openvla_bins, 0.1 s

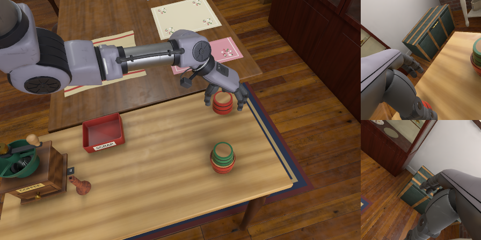R 453 73 441, 11 58 81, 93 -34 12, 96, tips 15 -12 123, 26 105 124, 5 106 125, -16 106 122, -40 102 103. L 132 -49 707, 10 58 80, -98 -8 19, 80, tips 15 0 124, 25 -94 126, 5 -94 125, -11 -40 66, -27 -37 60. Base. Camera 664, -11 -58 -81

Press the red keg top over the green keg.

128 128 128 128 128 128 255 128 128 128 128 128 128 128 128 128 128 128 128 128 128 128 130 119 138 129 128 128 212 128 128 128 128 128 128 128 128 128 128 128 128 128 128 128 128 128 128
